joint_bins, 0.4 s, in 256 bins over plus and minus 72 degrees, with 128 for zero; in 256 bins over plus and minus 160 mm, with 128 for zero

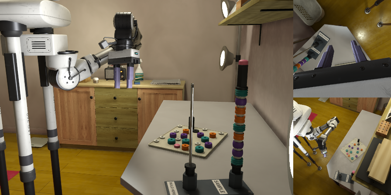R joints -42 108 60 128 56 88 32, 506 -200 338, -2 -21 -98, -81 58 -11, 46. Torso joints 671. Base. Camera 583 -1172 499, 0 98 -21, 100 -1 -1

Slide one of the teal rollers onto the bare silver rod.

111 124 139 132 140 111 95 106 128 128 128 128
